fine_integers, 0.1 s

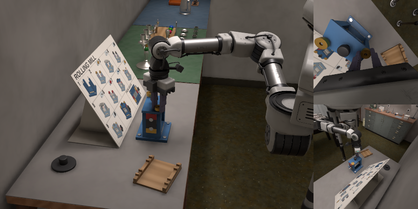R 685 -120 145, 0 0 -100, -94 35 0, 28. Base. Camera 227 910 788, 36 -79 -49, -91 -42 1
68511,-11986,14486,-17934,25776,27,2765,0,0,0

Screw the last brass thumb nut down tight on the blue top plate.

68512,-11998,14485,-17890,25810,29,3970,6,-11,0
